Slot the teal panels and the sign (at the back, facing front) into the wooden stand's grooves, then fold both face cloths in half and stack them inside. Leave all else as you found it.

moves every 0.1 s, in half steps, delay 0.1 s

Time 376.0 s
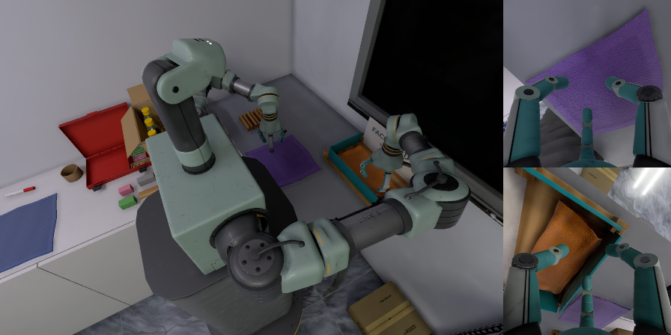C550 R587689383498600500409498459064t500460647i534520647m465520647e574613315 L498698446500600500591500542064t500540647i535480646m465480647e436622473

R380492544e483510541
R371494546
R368498547
R367502549
R367506549
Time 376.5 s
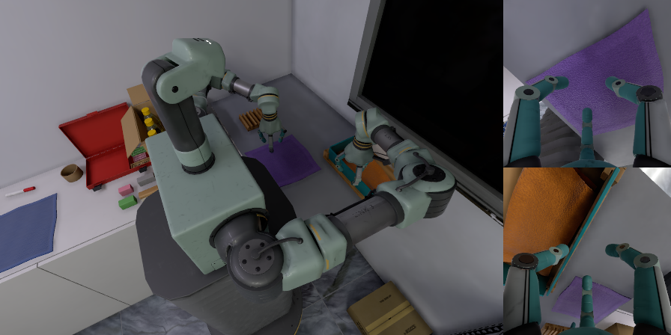C550 R564688392498600500409499459064t500460647i534520647m465520647e570615324 L498698446500600500591500542064t500540647i535480646m465480647e436622473

R367512549
R367516549
R367520549
R367520549
R370522548
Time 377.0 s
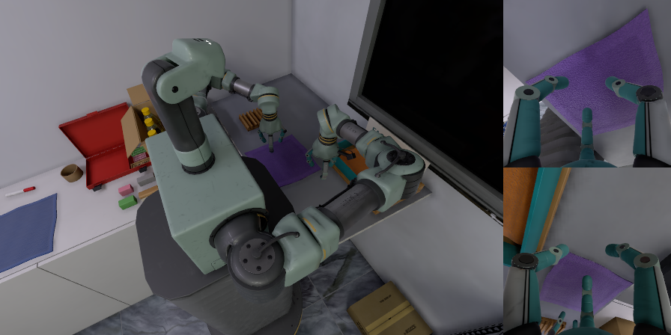C550 R539691403498600500409498459064t500460647i534520647m465520647e561619338 L498698446500600500591500542064t500540647i535480646m465480647e436622473

R373522547
R378520545
R396516537
R419512529
R447506517
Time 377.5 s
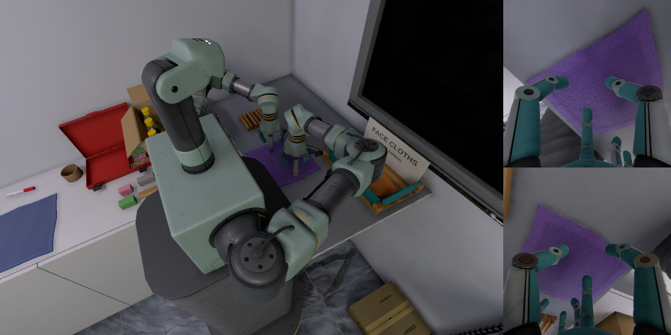C550 R515696412498600500409498459064t500460647i534520647m465520647e549623352 L498698446500600500591500542064t500540647i535480646m465480647e436622473

hold
R488500502
hold
hold
hold
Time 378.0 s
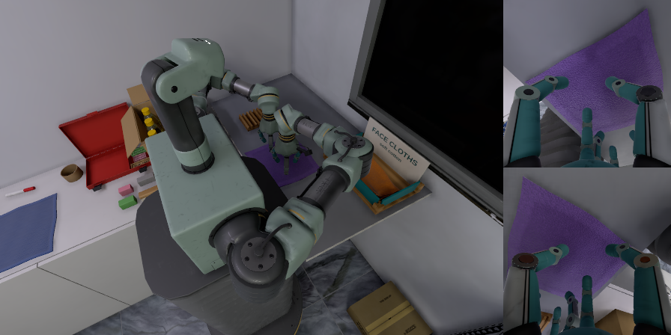C550 R511697414498600500409498459064t500460647i534520647m465520647e547624353 L498698446500600501591500542064t500540647i535480646m465480647e436622473

R497524497501502498500 L494518498500504500500
R496548494500504496500 L493540497500506500500
R496566494 L491556496
R498566495 L493560497500504500500
R500552496 L494548498
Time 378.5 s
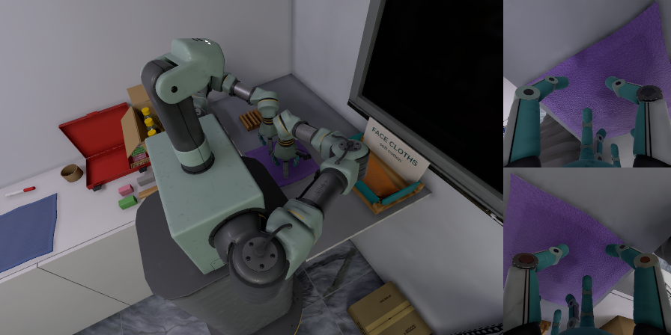C550 R511706414500600500408500460064t500460647i534520647m465520647e545629354 L497706446500600500592500539064t500540647i535480646m465480647e436625473

R499538497 L497536497
hold
L500508496
hold
hold
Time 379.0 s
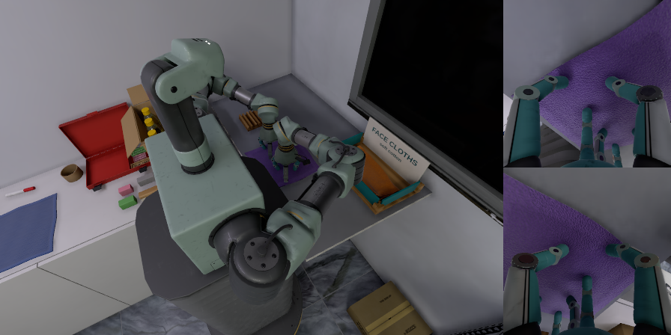C550 R511709414500600500408500461064t500460647i535520646m466520646e544632354 L497709446500600501592500539064t500540647i535480646m466480646e437627473

R500506496 L500506500
R502508496t500504500i496498500m503498500 L500508500t500496500i496501500m503502500
R502510496t500505500m504498500 L500510500t500495500i496502500m504502500
R502510496
R502512496t500501499 L498512499t500495500i500500501m500501500
Ri500500501 Lt500498499
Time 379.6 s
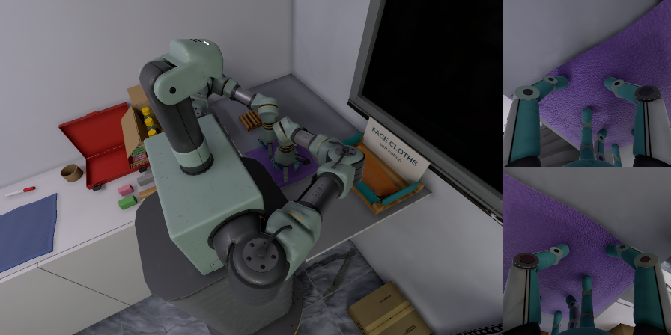C550 R511709414500600500408500460064t500460647i534520646m465520646e544632354 L498709447500600500592500539063t500538647i535479646m466479646e437627473

R502514496t500506499i494497499m506497499 L498514499t500491498i490506498m510507498
R502514496t500515496i483491495m517491495 Lt500483495i479513494m521513494
Rt500523493i473485490m527485490 Lt500476492i471517489m529518489
Rt500522493i472484489m528484489 L498514499498500499500t500480493i471516489m529517489
Rt500517494i476486490m521488491 Lt500486495i481511492m527516489
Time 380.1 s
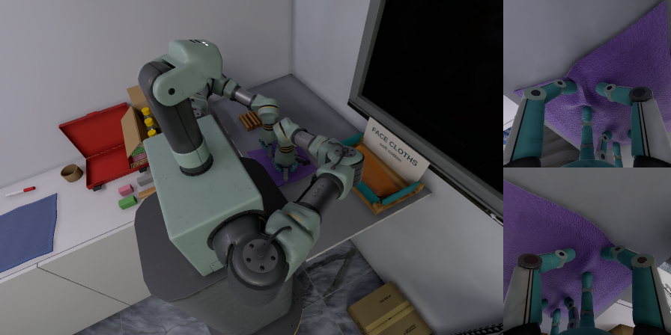C550 R511711413500600500408500460023t500478641i515509640m484510640e544633354 L497711446500600500592500539019t500517640i512493638m481489641e437628473

R499506497500502500500t500513496i487492495m514491494 Lt500491498i490506497m518511492
R500504494t500511497i492495498m514493495 Lt500492499m517510493
Rt500510498i491495498m515494495 Lt500491498i493504498m518510493
Rt500509498i490494496m516494494 Lt500490497i491505496m519510492
Rt500510497i488493494m517493492 Lt500488495i490506495m521511490
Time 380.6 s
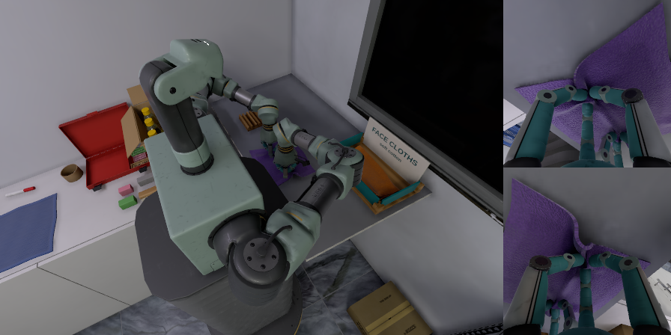C550 R511710414500600501408500461010t500487641i509505640m486505641e544633354 L497710446500600499592500539008t500511641i507496639m485492642e437628473

Rt500512496i486492493m519492491 Lt500488496i489507494m522511489
Rt500512495i486491492m520492490 Lt500488495i488507493
Ri485491492 Li488508492
Rt500512494i485490490m521491489 Lt500488494i487509492m523512487
R507504492 L497504507504498502500
R509500493496500498500t500512494i484490490 L496500509506498502500i487509491
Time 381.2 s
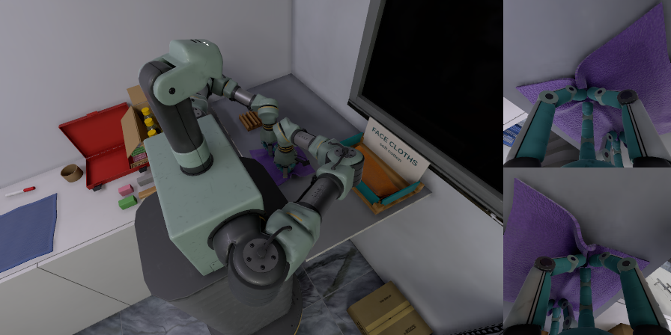C550 R511710414499600501408500460008t500489642i509506642m487504643e544633354 L497710446500600499592500539006t500509642i506495641m485493644e437628473

R509494493 L496494509t500488493m524512486
R509486493t500513493i484489489 L498488510t500487493i487509490
R508478490m522491487 L498478510504498502500m525512485
R506468490t500513493i483488489 L496470509i486510490m525512485
R503464486 L493462508
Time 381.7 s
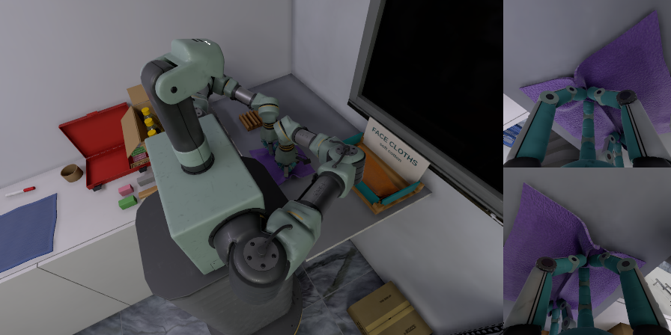C550 R512708414500600500408500460008t500490643i508507642m486502644e545631354 L498708447500600500592500539005t500509643i506495641m485495644e437627473

R504462484i483488488m524493486 L491460507t500487492
R504468484t500514492 L493466506t500486492i486510489
R504476484i482488487m525493486 L495474507m526510484
hold
R506492490 L497490507m526510484
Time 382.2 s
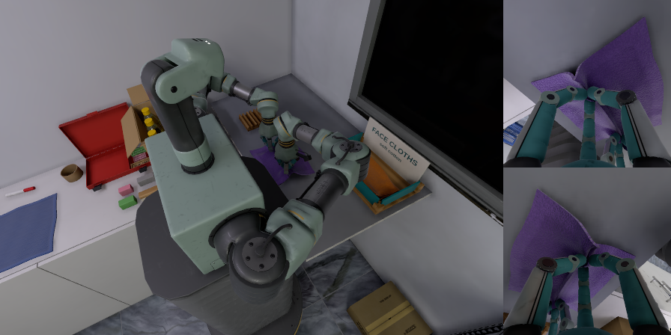C550 R512702413500600500408500460008t500490644i508506643m484502644e546627353 L497703447500600500592500539005t500509643i506495641m484496645e435624473

Rt500515492m526492485
hold
Li486510489
Rt500515491
R505492489i481487486m527492484 L496490505
R510472487 L500470500502498501500
R513446484 L507446494502496501500
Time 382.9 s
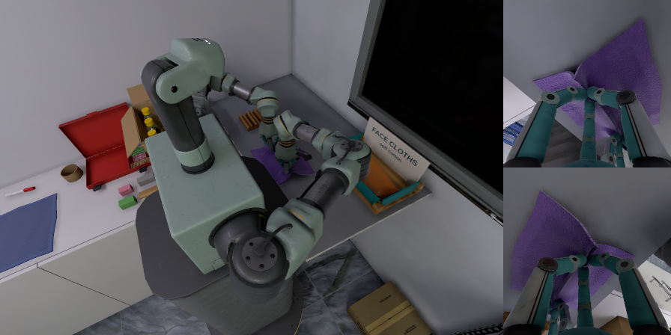C550 R512701413500600500408500460008t500490644i508507643m485502645e547626353 L497701447500600500592500539005t500509644i505495641m484496645e435624473

R519418480498500499500 L512418487
R525398476 L518398482502494501500
R532388470496498498500 L526388474
R543390459 L537390463
R559410440 L556412443502496501500
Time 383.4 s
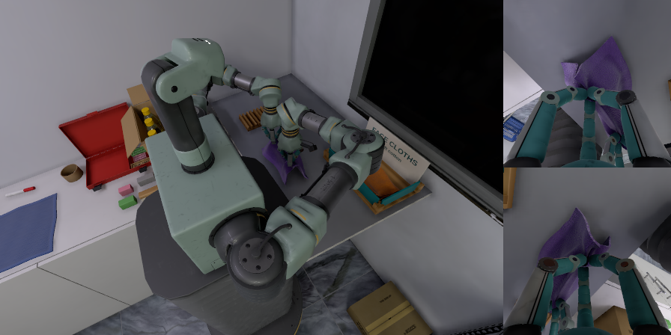C550 R516684410500600500409500459007t500490644i508507643m485501644e552614350 L502685443500600500591500541005t500509644i505495641m485496645e439619474

R577436417e569456422 L575438423
R593462400498500499500e579478403 L590464407
R602480388e579488392 L600482398m526510484
R604490383 L602492395e656502462
R604494383 L602496393e653504453
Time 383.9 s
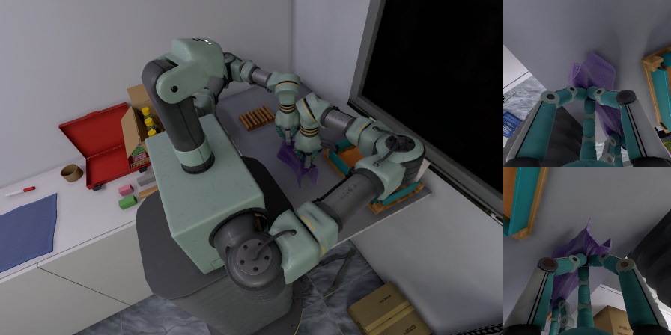C550 R533677394500600500409500458007t500490644i508507643m486501644e566608332 L518678427499600500591500542005t500509644i505495641m485496645e465619471

R604496383 L600498394t500485491e650508440
R606498388 L604500400e642512433
R615502404 L612504416e631508428
R625506428 L622508440e616506429
R631512465 L626516476
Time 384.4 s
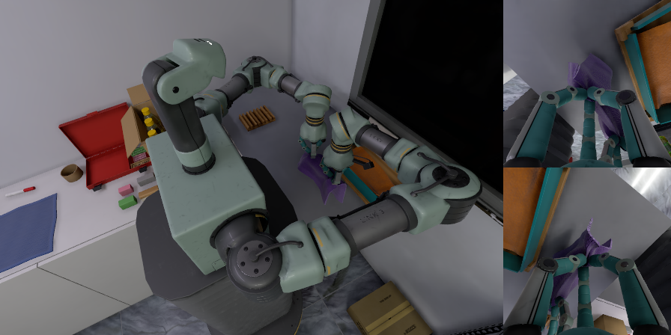C550 R553677376500600500409500458007t500490644i508507643m486501644e575607310 L539678409499600500591501542005t500509644i505495641m485496645e491620459

R634518499 L627520511
R632522526499502497500 L625524538
R627528539500502496500 L621526554502498494500
R621534543503500488500 L614534560507498488500
R613540542508500480500 L606540559510498480500
